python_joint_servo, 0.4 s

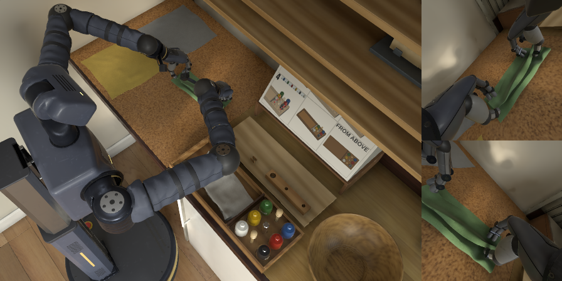R joints 88 8 -101 79 -122 58 -117, 603 81 17, -2 -1 -100, 93 36 -2, 21, tips 15 29 124, 23 65 125, 6 65 125, -10 40 66, -21 39 60. L joints 93 64 -103 115 57 -55 55, 540 254 48, 0 0 -100, -99 15 0, 25, tips 15 -27 125, 24 -66 125, 7 -67 125, -10 -40 66, -21 -39 60. Torso joints 700. Base. Camera 67 -691 1332, 27 42 -87, 84 -55 0
right.servo_j([1.539, 0.140, -1.762, 1.386, -2.124, 1.017, -2.049])
right.gripper.move(0.021)
right.move_thumb(0.015, 0.029, 0.124)
right.move_index(0.023, 0.065, 0.125)
right.move_middle(0.006, 0.065, 0.125)
right.move_ring(-0.010, 0.040, 0.066)
right.move_little(-0.021, 0.039, 0.060)
left.servo_j([1.626, 1.114, -1.790, 2.013, 1.001, -0.967, 0.952])
left.gripper.move(0.025)
left.move_thumb(0.015, -0.027, 0.125)
left.move_index(0.024, -0.066, 0.125)
left.move_middle(0.007, -0.067, 0.125)
left.move_ring(-0.010, -0.040, 0.066)
left.move_little(-0.021, -0.039, 0.060)
torso.move(0.700)
base.move(0.000, 0.000, 0.000)

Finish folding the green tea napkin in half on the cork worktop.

right.servo_j([1.538, 0.139, -1.763, 1.385, -2.126, 1.015, -2.048])
right.gripper.move(0.011)
right.move_thumb(0.016, 0.038, 0.122)
right.move_index(0.023, 0.061, 0.124)
right.move_middle(0.006, 0.061, 0.124)
right.move_ring(-0.010, 0.041, 0.064)
right.move_little(-0.021, 0.039, 0.058)
left.gripper.move(0.024)
left.move_middle(0.006, -0.067, 0.125)
left.move_little(-0.021, -0.039, 0.059)
